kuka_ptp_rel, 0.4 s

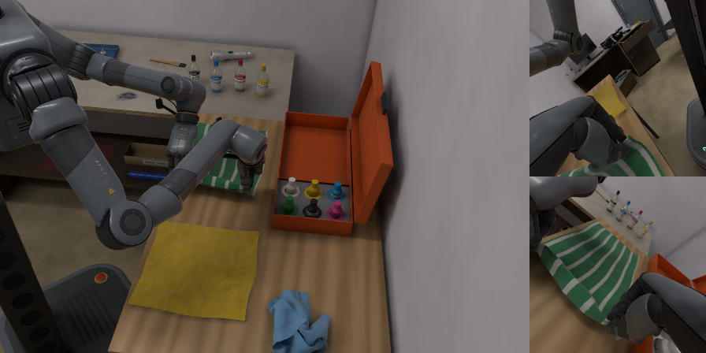R joints 2 45 -11 110 58 -69 -25, 500 -294 67, -7 -7 -99, 69 72 -10, 0, tips 16 37 124, 24 49 125, 6 47 125, -14 43 56. L joints 40 11 -57 90 79 -79 -65, 369 -150 67, -7 -8 -99, 68 72 -11, 0, tips 16 -36 124, 24 -51 125, 6 -49 125, -14 -43 56. Torso joints 723. Base. Camera -104 -1124 1027, 46 58 -67, 80 -60 4

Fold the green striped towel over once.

R: PTP_REL {A1 8.37, A2 -0.72, A3 -5.45, A4 -2.60, A5 -3.14, A6 -6.34, A7 5.89}
L: PTP_REL {A1 -0.18, A2 1.79, A3 5.52, A4 -2.45, A5 7.13, A6 -3.03, A7 -5.41}
